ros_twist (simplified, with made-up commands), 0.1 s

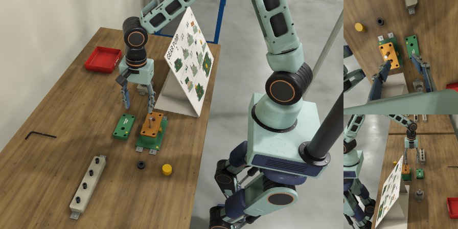R 489 43 140, 2 0 -100, 100 -1 2, 71. Base. Camera 254 703 822, 12 -68 -72, -98 -21 3

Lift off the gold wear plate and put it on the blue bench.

twist: {linear: {x: -0.133, y: -0.002, z: -0.012}, angular: {x: 0.00, y: 0.00, z: 0.00}}
gripper: {position: 0.071}
cmd_vel: {linear: {x: 0.000, y: 0.000}, angular: {z: 0.00}}
